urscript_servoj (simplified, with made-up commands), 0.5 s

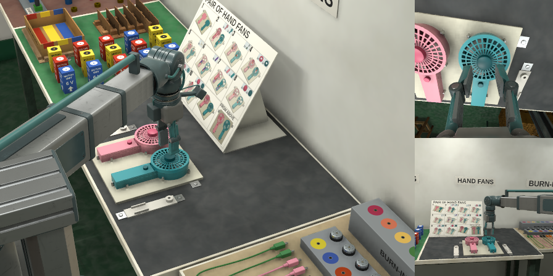R joints 51 85 104 103 0 -86 28, 466 -518 87, 0 1 -100, -98 -18 -1, 36. Torso joints 659. Camera -844 -40 1084, 75 -33 -58, -41 -91 -1
servoj([0.8964, 1.4897, 0.104, 0.103, 0.0077, -1.4926, 0.4969])
rq_move(160)
set_torso([0.659])

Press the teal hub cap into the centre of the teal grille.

servoj([0.7854, 1.6193, 0.088, 0.087, -0.0007, -1.6216, 0.6086])
rq_move(69)
